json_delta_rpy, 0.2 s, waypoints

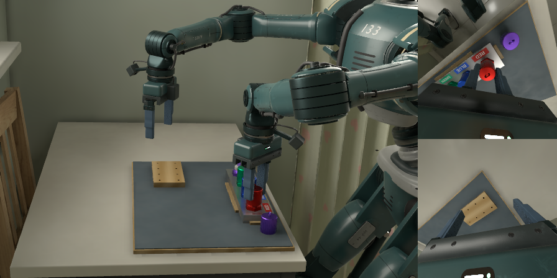R 538 -196 119, 0 0 -100, -43 -90 0, 110. L 346 94 70, -1 0 -100, 75 67 0, 33. Base. Camera 625 1305 622, -13 -93 -33, -99 12 5

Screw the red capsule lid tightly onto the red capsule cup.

{"right": {"position": {"x": 0.1, "y": 0.1, "z": -0.2}}, "left": {"position": {"x": -0.1, "y": 0.0, "z": -1.0}, "rotation": {"roll": -0.2, "pitch": -0.5, "yaw": -29.0}, "grip": 0.14}, "base": {"forward": 0.1, "left": 0.0, "turn_left": 0.0}}
